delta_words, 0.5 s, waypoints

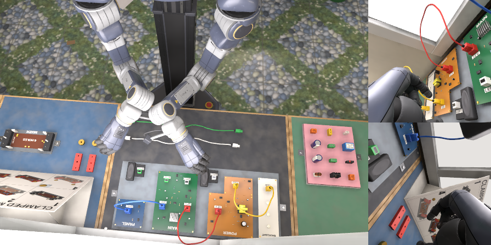R -297 964 322, -71 70 8, -11 0 -99, 24, tips 15 20 125, 16 74 126, 6 43 75, -10 40 66, -22 39 60. L 47 981 251, 54 84 -7, -25 24 94, 24, tips 16 -20 125, 15 -74 126, 6 -44 74, -10 -40 66, -22 -39 59. Base. Camera 1092, -1 92 38, 100 1 0

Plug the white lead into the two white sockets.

R right 1 away 1 tipleft 3 close 1t500501500i500500500m500500500r499500500l500500500 L right 61 up 16 away 40 tipaway 15 cw 24 tipright 18 close 1t501499500i500500500m500500500r500500500l500500500 B500500500
